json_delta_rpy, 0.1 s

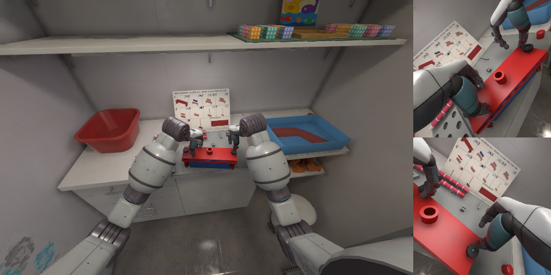R 648 -238 993, 0 0 -100, 100 0 0, 48, tips 16 32 154, 29 81 154, 6 118 154. L 640 -28 991, 0 0 -100, -86 51 0, 45, tips 20 -23 153, 30 -87 154, 6 -90 154. Base. Head -8 42. Camera 112 -12 1551, 74 -10 -67, -14 -99 0

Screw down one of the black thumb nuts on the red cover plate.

{"left": {"grip": 0.36}}
